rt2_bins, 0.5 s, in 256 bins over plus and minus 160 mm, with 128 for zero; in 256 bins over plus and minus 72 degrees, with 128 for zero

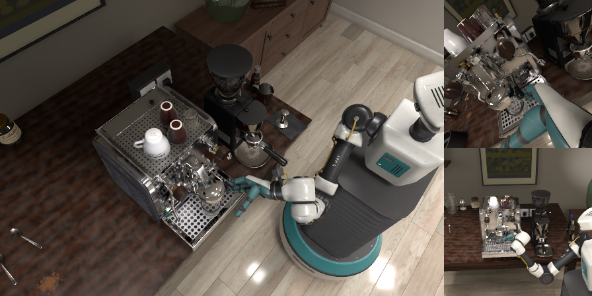R 574 -331 233, 85 -31 -42, -46 -83 -32, 96, tips 15 -13 123, 20 106 123, 4 106 126, -12 107 121, -28 104 103. Camera 919 -107 1176, -42 -33 -84, -66 75 3

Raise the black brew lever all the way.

0 127 132 141 129 130 128 0 128 128 128 128 124 129 128 128 128 128 128 128 128 128 128
